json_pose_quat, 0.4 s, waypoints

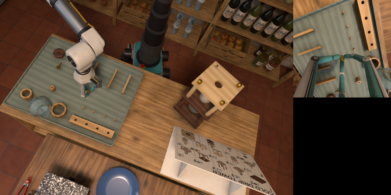R 531 -374 90, 1 0 -100, 34 -94 1, 14, tips 0 -14 199, 12 6 200, -12 6 200. Base. Camera 954 -242 1037, -39 14 -91, 2 99 15
{"arm": {"position": [0.531, -0.374, 0.090], "rotation": [0.003, 0.985, 0.171, 0.004], "gripper": 0.014, "thumb": [0.000, -0.014, 0.199], "index": [0.012, 0.006, 0.200], "middle": [-0.012, 0.006, 0.200]}, "base": [0.000, 0.000, 0.000]}

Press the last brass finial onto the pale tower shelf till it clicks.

{"arm": {"position": [0.519, -0.226, 0.168], "rotation": [0.008, 0.969, 0.247, 0.009], "gripper": 0.000, "thumb": [0.000, -0.011, 0.198], "index": [0.006, 0.003, 0.198], "middle": [-0.008, 0.003, 0.198]}}
